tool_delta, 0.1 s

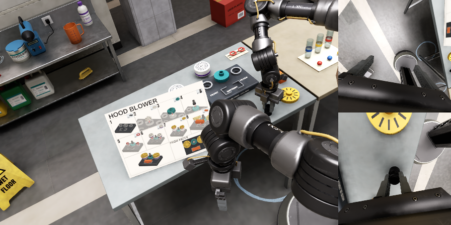R 251 1061 966, 0 100 1, 73 0 -68, 24. L 8 781 436, 0 100 0, 22 0 97, 110. Base. Camera 1100, -14 71 69, 98 19 0

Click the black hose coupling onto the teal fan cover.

R501498491500499502476 L500500500 B500500500
